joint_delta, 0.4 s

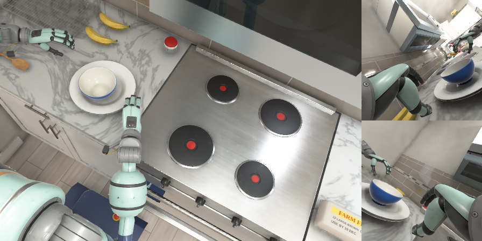R joints 2 15 -20 125 16 -40 1, 525 -64 107, 60 33 -73, 65 34 68, 60, tips 15 10 124, 21 84 125, 4 85 125, -13 85 121. L joints 68 60 -91 68 3 49 68, 630 314 107, 36 -57 -74, -39 63 -68, 60, tips 15 -9 125, 21 -84 125, 4 -84 125, -13 -85 122. Torso joints 505. Camera 80 -403 1079, 45 14 -88, 46 -88 10

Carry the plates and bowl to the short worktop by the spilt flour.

done
